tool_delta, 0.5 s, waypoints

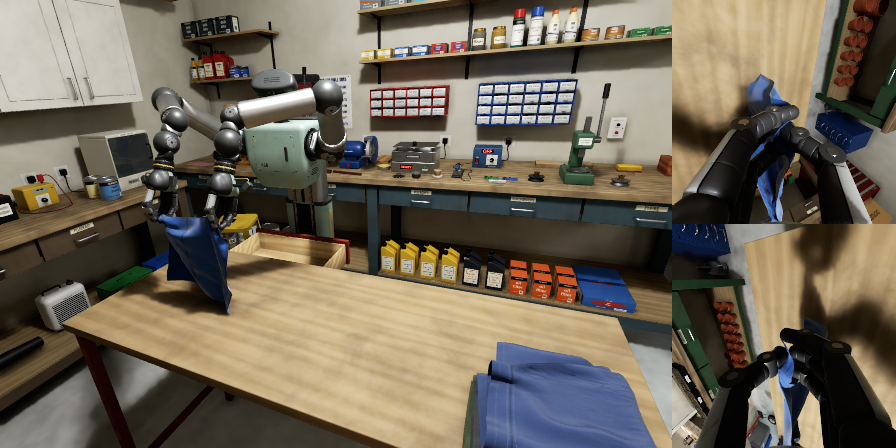R -575 355 1014, -17 91 -39, 37 42 83, 0, tips 0 -4 142, 23 5 144, 0 14 147, -23 6 145. L -355 351 915, -18 91 -38, -38 -42 -82, 0, tips 0 4 145, 23 7 143, 0 -12 150, -23 5 143. Base. Camera 1463, -2 37 93, 100 5 0

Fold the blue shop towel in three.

R500563522500500499499t500509496i500498499m500490496r500499499 L501438522500500500500t500486493i500500501m500518493r500500500
